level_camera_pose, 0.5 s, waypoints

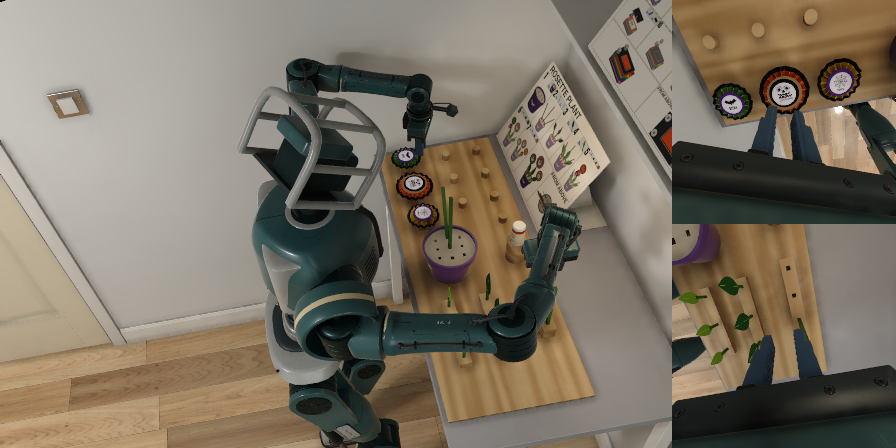R 331 1369 972, -2 99 14, 99 0 13, 24. L 88 1408 1441, 0 100 0, -29 0 -96, 18. Base. Camera 1609, -8 76 64, 99 10 0
R583842493498599514599500513024 L522852610500600500471500404018 B500500500

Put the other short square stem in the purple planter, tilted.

R591847486499599514599499514024
